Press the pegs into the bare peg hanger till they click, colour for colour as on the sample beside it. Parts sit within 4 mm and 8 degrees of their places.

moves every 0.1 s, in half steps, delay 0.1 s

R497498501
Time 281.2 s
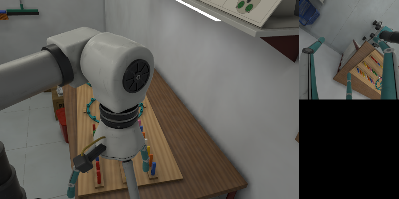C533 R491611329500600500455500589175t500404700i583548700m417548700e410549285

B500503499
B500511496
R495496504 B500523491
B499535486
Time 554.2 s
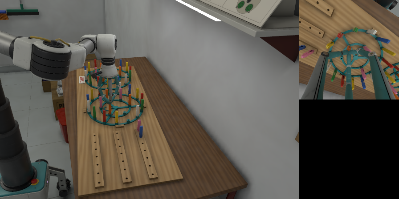C533 R461668501502600500473500596000t500493699i506501697m495501697e433578415

Rt500509497
Rm502500501
hold
hold
R495508497t500501500i499500501m501500501
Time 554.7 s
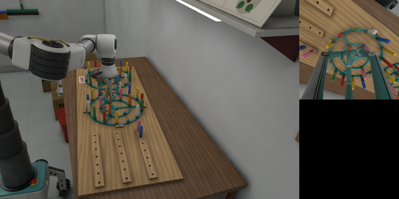C533 R462668501502600500473500596000t500494699i506502696m495502697e433578415

R499480495t500499500i500499500m500499500
R513466482i501500500m499500500
R532456465t500498500i502500500m498500500
R554462444500500500500t500491500i508505501m492505501e488472461
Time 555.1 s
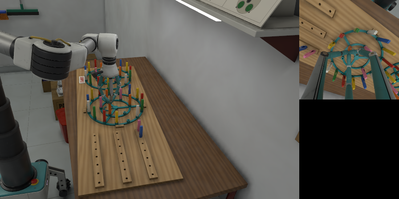C533 R463666499501600500473500596001t500492699i507502697m494502697e433578414

R573478427t500488500i511507502m490507502e487478460
R586490416m491506502
R592496410500502500500i504503501
R593496408i501502501
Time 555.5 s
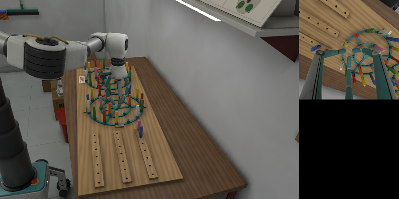C533 R474663487500600500473500596025t500481699i517509699m484509699e431574409

R593496408m499501500
R592498410
R591502412500502500500e497496494
R579508421
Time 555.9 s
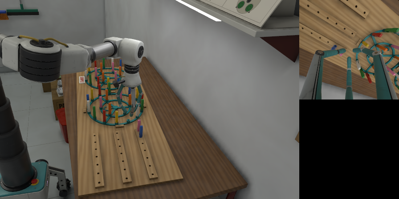C533 R490663472500600500474500597027t500480699i518510699m483510699e429574405

R565512436
R544518456
R528522472
R514520485498502499500
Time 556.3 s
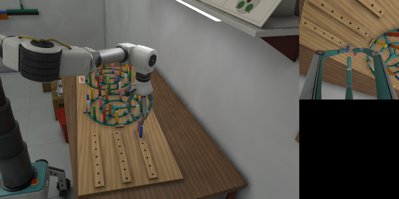C533 R500665462500600501475499597027t500480699i518510699m483510699e429574405

R507516492
R501508498
hold
hold
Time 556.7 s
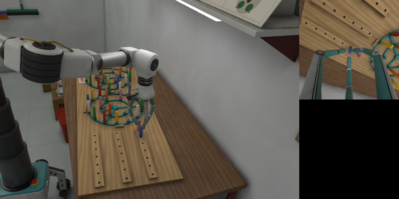C533 R502668460500600500476500597027t500480699i518510699m483510699e430575406

hold
hold
R497498501
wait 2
R497512501
R495528501
R495536501
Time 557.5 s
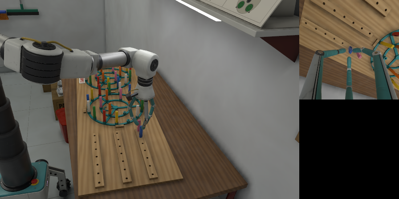C533 R502669460500600500476500597027t500480699i518510699m483510699e430576406

R495532501
R497520501
R497508501
hold
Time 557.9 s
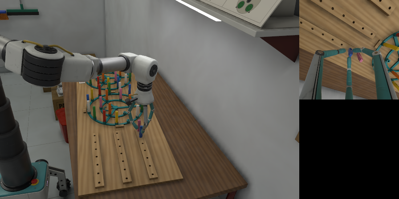C533 R501674460500600500476500597027t500480699i518510699m483510699e430578407

hold
hold
Ri493496499m507496499
hold
Ri493496499m507496499
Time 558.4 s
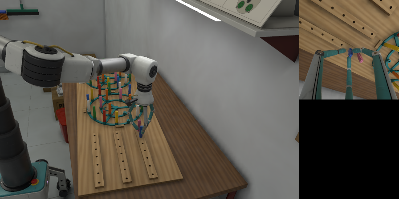C533 R501675460500600500476500597022t500480699i514508699m486508699e430579407

Ri493496499m507496499
Ri493496498m507496498
Ri493497498m507497498
Ri493499498m506499498
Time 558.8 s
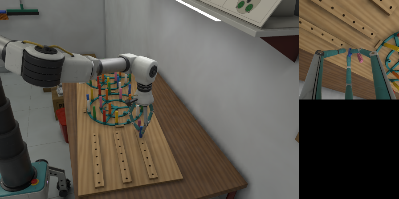C533 R501675460500600500476500597016t500480699i511504699m490504699e430579407

hold
hold
R496478502
R496456502
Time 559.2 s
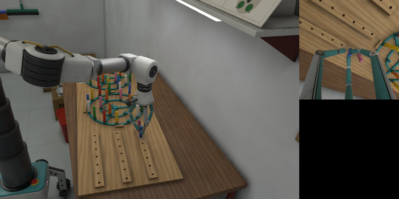C533 R501675460500600500476500597015t500480699i511505699m490504699e430579407

R495420504e498464487
R491396511e500454488
R477388531e501450491
R462396557500498500500
